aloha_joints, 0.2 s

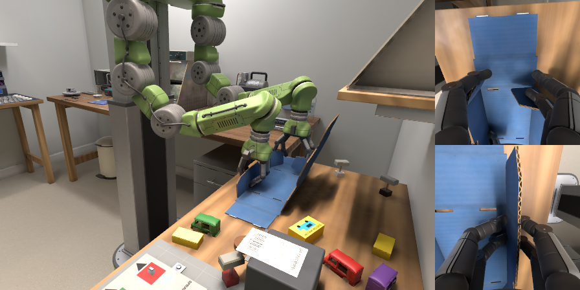R joints -20 -4 34 79 119 151 -43, 440 -62 800, -8 -1 -100, -100 -2 8, 0, tips 19 -4 145, 18 8 146, -18 7 146, -18 -5 145. L joints -7 -4 49 63 125 140 -52, 511 149 832, 0 1 -100, 100 -8 0, 66, tips 18 49 147, 18 -34 146, -18 -71 146, -18 42 147. Torso joints 692. Base. Camera 732 -763 1199, -49 80 -34, 85 53 3
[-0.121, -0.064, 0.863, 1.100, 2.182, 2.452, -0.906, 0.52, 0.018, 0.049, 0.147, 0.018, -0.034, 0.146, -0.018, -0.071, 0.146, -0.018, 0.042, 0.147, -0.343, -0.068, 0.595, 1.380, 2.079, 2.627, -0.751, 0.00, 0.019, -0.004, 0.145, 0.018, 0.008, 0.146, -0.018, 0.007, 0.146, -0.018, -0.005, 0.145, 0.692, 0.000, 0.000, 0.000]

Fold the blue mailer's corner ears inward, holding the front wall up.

[-0.150, -0.043, 0.837, 1.106, 2.185, 2.454, -0.811, 0.10, 0.018, 0.024, 0.144, 0.018, -0.003, 0.136, -0.018, -0.021, 0.149, -0.018, 0.005, 0.137, -0.346, -0.062, 0.565, 1.386, 2.104, 2.599, -0.727, 0.00, 0.018, 0.020, 0.130, 0.018, -0.030, 0.120, -0.018, -0.030, 0.120, -0.018, 0.029, 0.121, 0.691, 0.000, 0.000, 0.000]
